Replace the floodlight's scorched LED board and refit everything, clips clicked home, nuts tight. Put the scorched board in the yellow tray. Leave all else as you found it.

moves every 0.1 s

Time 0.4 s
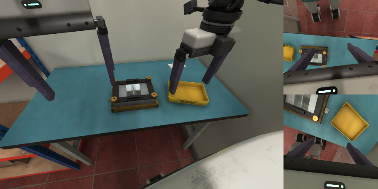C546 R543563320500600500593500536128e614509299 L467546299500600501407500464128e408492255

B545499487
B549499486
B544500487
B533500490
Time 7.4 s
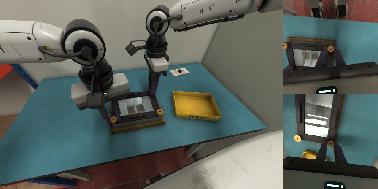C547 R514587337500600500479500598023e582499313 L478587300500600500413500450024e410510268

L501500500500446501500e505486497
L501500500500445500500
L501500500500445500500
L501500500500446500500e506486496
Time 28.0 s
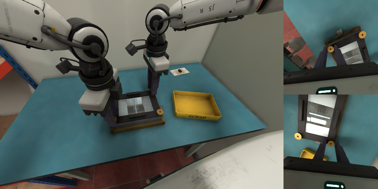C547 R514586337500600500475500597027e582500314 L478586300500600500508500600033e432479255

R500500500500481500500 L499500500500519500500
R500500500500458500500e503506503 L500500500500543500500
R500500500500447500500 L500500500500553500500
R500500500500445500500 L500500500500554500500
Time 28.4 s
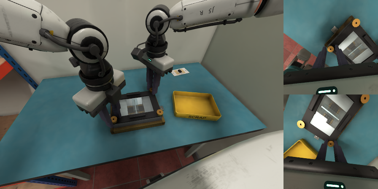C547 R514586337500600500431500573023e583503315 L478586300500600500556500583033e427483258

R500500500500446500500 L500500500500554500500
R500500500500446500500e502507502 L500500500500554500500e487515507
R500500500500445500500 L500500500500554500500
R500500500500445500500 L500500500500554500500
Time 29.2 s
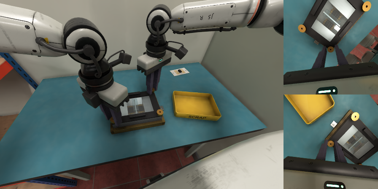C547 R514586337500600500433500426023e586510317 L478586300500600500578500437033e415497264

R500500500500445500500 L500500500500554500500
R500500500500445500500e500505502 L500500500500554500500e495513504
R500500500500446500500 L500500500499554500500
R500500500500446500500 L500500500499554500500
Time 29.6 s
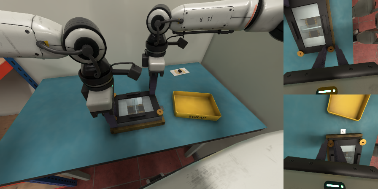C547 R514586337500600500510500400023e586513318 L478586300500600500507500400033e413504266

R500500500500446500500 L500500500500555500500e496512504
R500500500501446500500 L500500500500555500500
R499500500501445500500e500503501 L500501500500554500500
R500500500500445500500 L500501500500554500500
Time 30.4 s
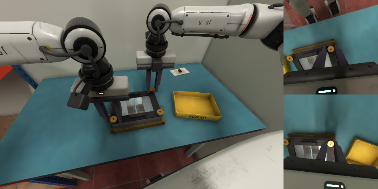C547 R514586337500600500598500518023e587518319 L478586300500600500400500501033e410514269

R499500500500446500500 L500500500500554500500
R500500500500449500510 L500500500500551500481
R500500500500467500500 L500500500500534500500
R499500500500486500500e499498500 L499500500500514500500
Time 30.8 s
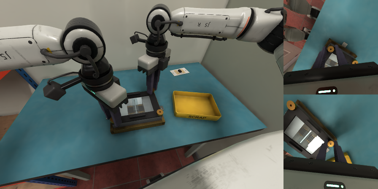C547 R514586337500600500564500577027e587520320 L478586300500600500424500565033e409518270

L500500500500504500500
R500500500500499500500
hold
hold
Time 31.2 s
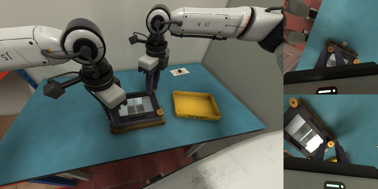C547 R514586337500600500561500579033e587520320 L478586300500600500426500568023e409518270

hold
hold
R500500500500523500500 L500500500500477500500
R500500500500546500500 L500500500500454500500e502490498
R500500500500554500500 L500500500500446500500
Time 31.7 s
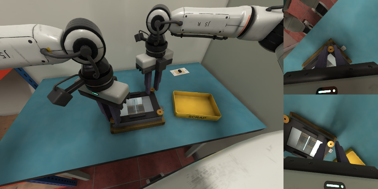C547 R514586337500600500589500545033e587519320 L478586300500600500404500530023e409516269

R500500500500554500500e500493498 L500500500500446500500
R500500500500554500500 L500500500500446500500
R500500500500554500500 L500500500500446500500e503487497
R500500500500555500500 L501500500500446500500
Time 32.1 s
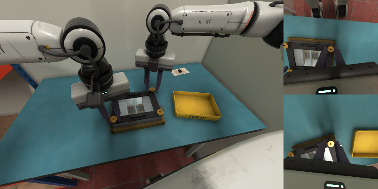C547 R514586337500600500594500465033e586516319 L478586300500600500413500450023e410511268

R500500500500555500500 L501500500500445501500
R500500500500554500500e500493498 L501500500500445500500
R500500500500554500500 L501500500500446500500
R500500500500554500500 L501500500500446500500
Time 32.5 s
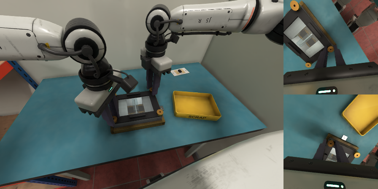C547 R514586337500600500538500407033e586514318 L478586300500600500478500402023e411507267

R500500500500554501500 L501500500500446500500e506485496
R500500500500554501500 L501500500500446500500
R501500500500555500500e499491497 L501500500500446500500
R500500500500555500500 L501500500500445500500
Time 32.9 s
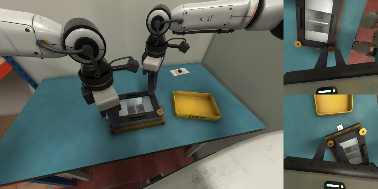C547 R514586337500600500457500410033e586511317 L478586300500600499557500418023e414501265

R500499500500554500500 L501500500500445500500
R501500500500554500500 L501500500500446501500e510483494
R500500501500554500500 L501500500500446501500
R500500500500554500500e497490497 L501500500501446500500
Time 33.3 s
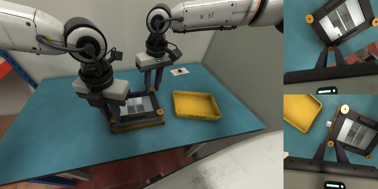C547 R514586337500600500405500470033e585509317 L478586300500600499599500487023e418494263

R500500500500555500500 L501500500501446500500
R500500500500554500500 L500500500500446501500
R500500500500554500500 L500500500500446501500
R500500500500554500500e497490496 L500500500500446500500e517482492
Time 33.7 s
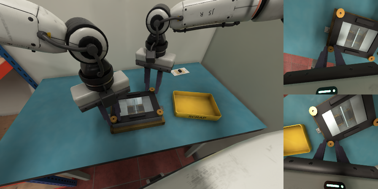C547 R514586337500600500413500550033e584505315 L478586300500600500577500564023e423487260

R500500500500554500500 L500500500500445500500
R500500500500555500500 L500500500500446500500
R500500500500551500481 L500500500500450501500
R500500500500533500500 L500498500500467500500
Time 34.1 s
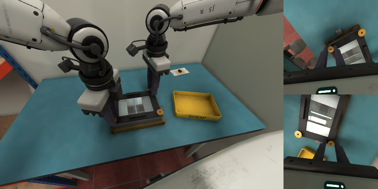C547 R514586337500600500472500596033e583501314 L478586300500600500512500599023e431480256

R500500500500514500500 L500497500500486500500
R500500500500504500500 L500498500500496500500
hold
hold
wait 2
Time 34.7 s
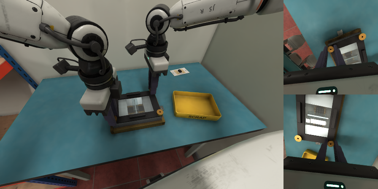C547 R514586337500600500479500598023e583500314 L478585300500600500505500600023e432479255

R500500500500477500500e500501501 L499491500500504500500
R500500500500454500500 L497484499500510500500
R500500500500446500500 L494484498500525500500
R500500500500446500500 L491489496500539500500
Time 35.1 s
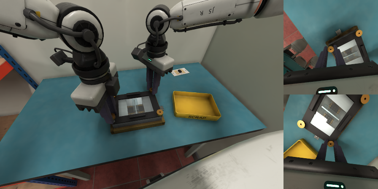C547 R514586337500600500431500572023e584503315 L476580299500600500524500597023e428479253

R500500500500446500500 L488493495500546500500
R500500500500446500500e501507502 L488496495500547500500
R500500500500446500500 L489498495499547500500
R500500500500445500500 L488499495499547500500
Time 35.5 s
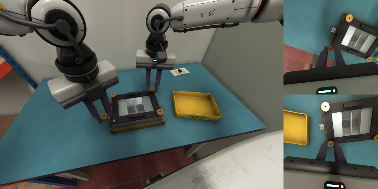C547 R514586337500600500400500499023e585506316 L471577297500600500582500558023e417484253

R500500500500445500500 L488500495500547500500e479512499
R500500500500446500500 L489501495500547500500e481512499
R500500500500446500500 L489503495500547500500e482515500
R499500500500446500500 L489507496500547500500e482516500
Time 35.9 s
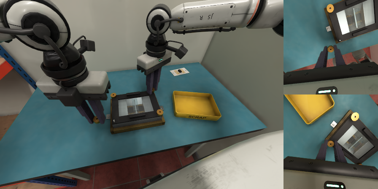C547 R514586337500600500433500425023e586510317 L466578295500600500599500490023e408490253

R499500500500446500500 L488512495499547500500
R499500500500445500500e501504501 L489518495499545500500
R499500500500445500500 L490528496500541500500
R499500500501446500500 L491536496500534500500
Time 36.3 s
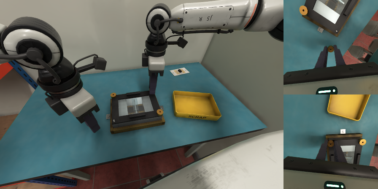C547 R514586337500600500510500400023e586513318 L462586293500600500571500430023e401499254

R499500500500446500500 L494535497500521500500
R499500500500445500500e501504501 L498529499500509500500
R499500500500445501500 L500520500500503500500
R499500500500446500500 L500513500500501499513
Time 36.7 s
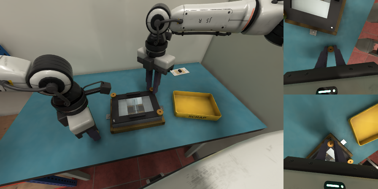C547 R514586337500600500580500440023e586515319 L460599292499600499555500417023e399507257

R500500500500446500500
R500500500500446500500e501503501 L500501500
R500500500500446500500
R500500500500445500500
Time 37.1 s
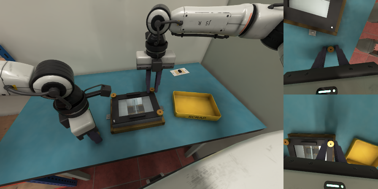C547 R514586337500600500598500518023e587518319 L460601292500600499555499417036e399508258

R500500500500445500500
R500500500500449500500e500502500 L500500500
R500499500500467500500
R500497500500486500500
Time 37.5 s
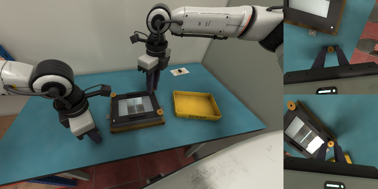C547 R514586337500600500566500575023e587519319 L460601292500600499555499417036e399508258

R500497500
hold
hold
hold
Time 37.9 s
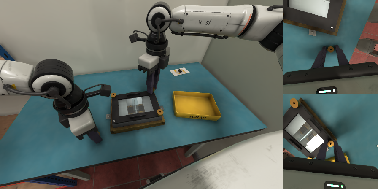C547 R514585337500600500562500579023e587519319 L460601292500600499555499417036e399508258

R501492501500504500500 L500493500e502493498
R502484502500510500500 L500484501500501500500
R506484504500525500500 L501473503500505500500
R509489507500540500500 L502466506500512500500
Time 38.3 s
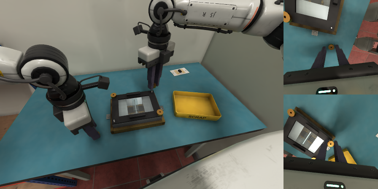C547 R515579339500600500581500559023e588517319 L460592293500600500550500414036e399504256

R511493509500546500500 L504465513500526500500
R511496509500547500500e506494496 L506469520500538500500
R511498509500547500500e506495496 L508478523500544500500
R511499509500547500500e506496496 L509486524500547500500
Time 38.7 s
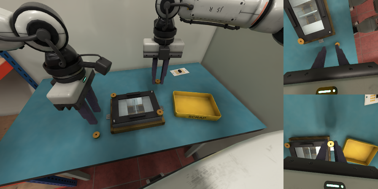C547 R520578342500600500600500500023e590515317 L463581301500600500504500400036e402503258

R511500509500547500500e506497496 L508492524500548500500
R510501509500547500500e505498497 L507496524500547500500
R510504508500547500500e506499497 L507499524500547500500
R511506509500547500500e506500497 L508500524501548500500
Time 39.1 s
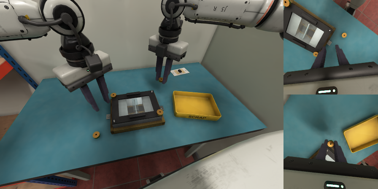C547 R525579347500600500569500428023e593514315 L467578313500600499430499428036e407508265

R511511509500547500500e506503498 L508500524501548500500
R510517509500546500500e506503498 L508500524501547500500
R509529508500542500500 L508501524500547500500
R508536506501535500500 L507501524500547500500
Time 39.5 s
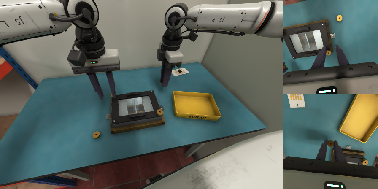C547 R529587350500600500516500401023e595516315 L470579322500600499401500483036e415513271

R505535504501521500500 L507501522501543500500
R502528502500509501500 L506500518501536500500
R500520500 L503500511501521500500
R500513500500501500512 L501500503500507500500
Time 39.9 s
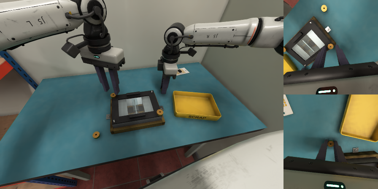C547 R530600351500600500496500400023e596521316 L472579329500600500406500534036e421517275

R500506500 L500500500
hold
R500501500
hold
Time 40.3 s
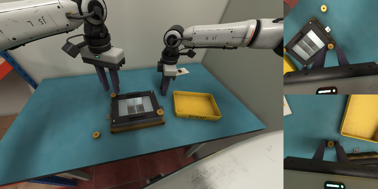C547 R530601351500600500496500400035e596522316 L472579330500600499406500535036e421517275

hold
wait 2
R500492500 L500509500
R500483499500501500500 L501518500
R499473497500506500500 L500519500
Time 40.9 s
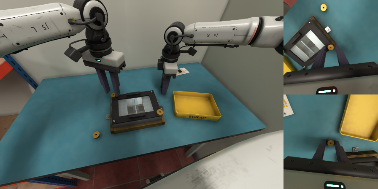C547 R530598351500600500495500400035e596520316 L472583329500600499406500535036e421519275

R498465493500513500500 L500515500501500500478e498503500
R496464484500526500500e502480493 L500509499
R494468476500538500500
R493477473500545500500
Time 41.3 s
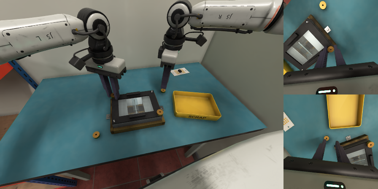C547 R529584346499600501466500406035e597513313 L472587329500600500406500535024e420519275

R493487473499547500500
R493493472499548500500
R493496472499548500500e500488495
R493498472499548500500
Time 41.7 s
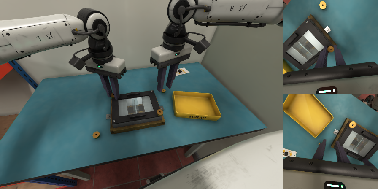C547 R525579332500600501409500459035e598508311 L472587329500600500406500535024e420519275

R493500472500548500500
R493501472500548500500
R493501472499548500500e496487496
R493500473499548501500e495485495
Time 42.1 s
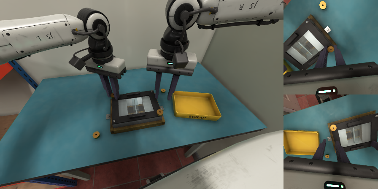C547 R522579320500600501405500530035e596503309 L472587329500600500406500535024e420519275

R493500473500548500500e494485495
R494500475500543500500e493486495
R495500480499535500500e494488496
R497500489499520500500
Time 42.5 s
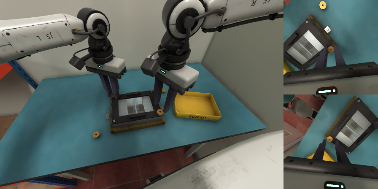C547 R520579309500600501441500581035e593497307 L472587329500600500406500535024e420519275

R499500496499507500500
hold
hold
R500509500 L500500500500477500500
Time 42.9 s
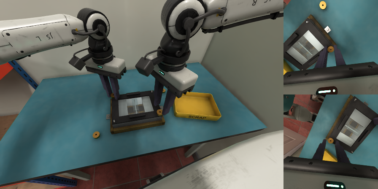C547 R519579308500600500446500584035e593497307 L472587329500600500406500535024e420519275

R499518499 L500500500500454500500
R499519499 L500500500500446500500
R500515499500499500478 L500500500500446500500
R500508500 L500500500500446500500
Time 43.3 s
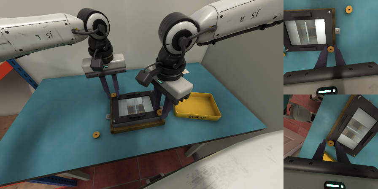C547 R519586308500600500446500584035e592499309 L472587329500600500408500461024e420518275

L500500500500446500500
R500500500 L500500500500446500500e502491498
L500500500500445500500
L501500500500445500500
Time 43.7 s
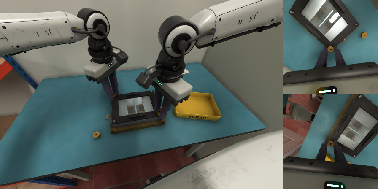C547 R519587308500600500446500584023e591499309 L472587329500600500466500406024e421515274

L501500500500446500500
L501500500500446500500
L501500500500446500500
L501500501500446500500e505489498
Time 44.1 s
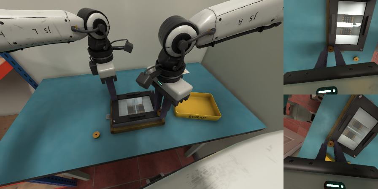C547 R519587308500600500446500584023e592499309 L472587329500600500537500407024e422512274

L500500501500445500500
L500500501500445500500
L500500501500446500500
L500500501500446501500
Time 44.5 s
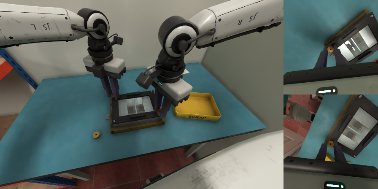C547 R519587308500600500446500584023e592499309 L472587329500600500597500474024e424508273

L500500501500445501500
L500500501501445501500
L500500501501446501500e508487496
L500500501500446501500
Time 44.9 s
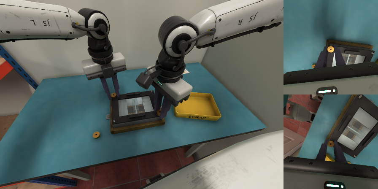C547 R519587308500600500446500584023e592499309 L472587329500600500584500554024e426503272

L500500501500445500500
L500500501500445500500
L500500500500446501500
L500500500500446501500
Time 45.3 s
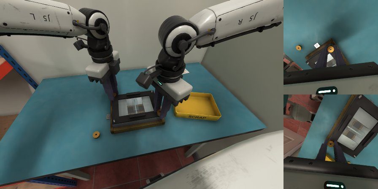C547 R519587308500600500446500584023e592499309 L472587329500600500527500596024e430499271

L500500500500449501510e513488496
L500500500500466500500
L500500500500486500500
hold
